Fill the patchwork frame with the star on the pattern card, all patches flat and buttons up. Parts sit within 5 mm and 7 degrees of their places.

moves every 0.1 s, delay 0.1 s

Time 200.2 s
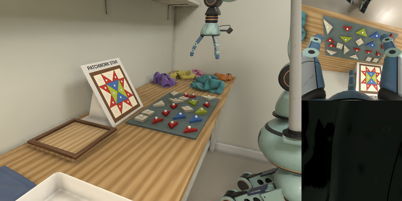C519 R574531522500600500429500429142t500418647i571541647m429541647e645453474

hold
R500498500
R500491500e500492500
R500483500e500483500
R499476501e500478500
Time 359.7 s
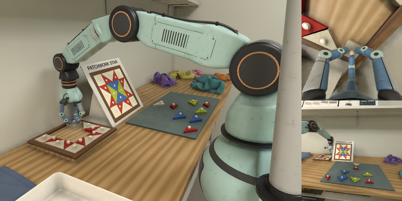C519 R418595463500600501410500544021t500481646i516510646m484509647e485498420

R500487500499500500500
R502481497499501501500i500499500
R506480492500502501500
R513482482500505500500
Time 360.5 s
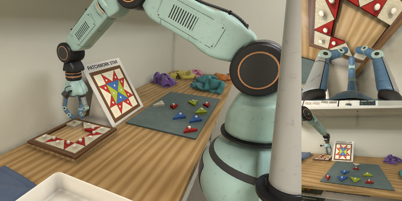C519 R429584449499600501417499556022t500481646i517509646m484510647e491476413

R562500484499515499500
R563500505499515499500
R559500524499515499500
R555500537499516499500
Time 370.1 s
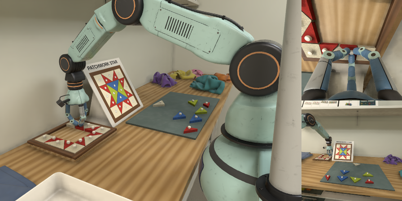C519 R426595457500600500438500579010t500487647i511506647m489506647e488486417

Rt500495500i505503500m494504500
Ri503502500m495504500
Rt500499500i501501500m496503500
R500496500m499501500
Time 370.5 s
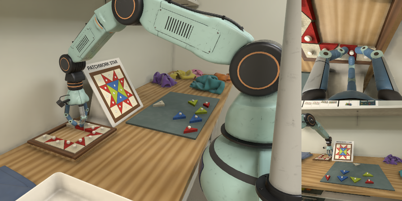C519 R426595457500600500438500579022t500481646i516509646m484509647e488486417

R500487500
R501481497m501499500
R502480491500499500500m501499500
R506482481500498500500
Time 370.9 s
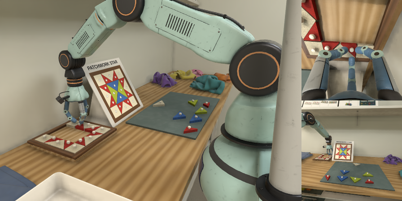C519 R426591456500600500438500579023t500481647i517509646m482510646e489483416

R513485471500497500500
R527490470500496499500
R544495477500495499500
R555498492499494500500
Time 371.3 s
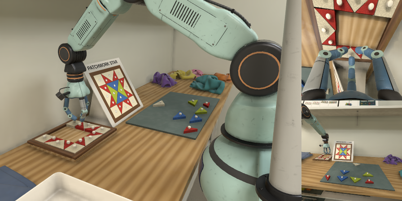C519 R432584446500600500435500576023t500481647i517509646m483510646e493471410

R558500509499494500500
R555500523499494499500
R551500531500494499500
R549500537500494499500
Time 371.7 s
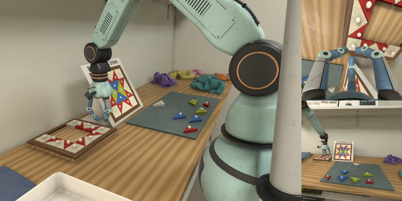C519 R456584447499600500428500570023t500481647i517509646m483510646e505459411

R545500540500494499500
R543500544500494499500
R541500546500495499500
R538500548500495499500
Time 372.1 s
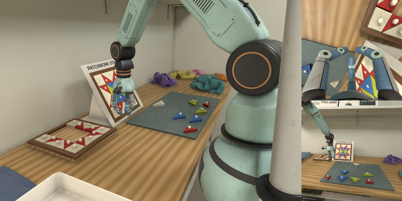C519 R476584464500600500422500563023t500481647i517509646m483510646e514456420

R536500550500494499500
R534500551501494500500
R532501551501494500500
R531500553501494499500
